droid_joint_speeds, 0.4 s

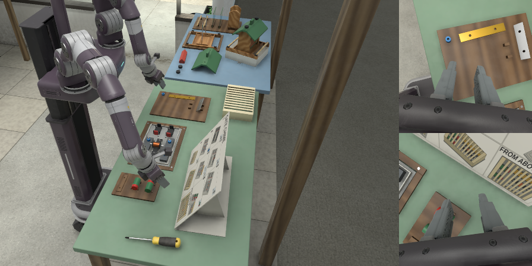R joints 41 47 38 63 -136 -38 -122, 465 -419 115, 30 30 -91, 70 -72 0, 44. L joints -32 -16 96 84 -58 36 -27, 299 171 148, 20 46 -86, 92 -39 0, 32. Torso joints 874. Base. Camera 701 -1195 1074, -10 74 -66, 98 17 5

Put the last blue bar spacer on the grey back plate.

[0.00, -0.01, 0.01, 0.01, 0.01, 0.00, -0.01, 0.52, 0.56, 0.75, 0.01, -0.39, -0.36, -0.10, 0.60, 0.66, 0.000, 0.000, 0.000, 0.000]
